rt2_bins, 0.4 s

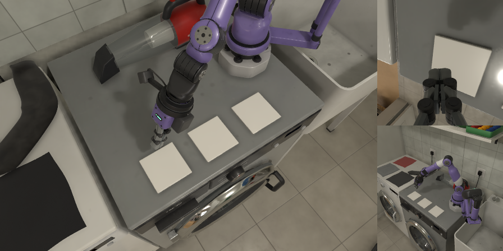R 358 -156 89, 32 -30 -90, -75 50 -43, 0. Camera 573 -28 615, -45 -12 -88, -22 98 -2

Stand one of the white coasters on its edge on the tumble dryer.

0 137 127 102 134 122 104 254
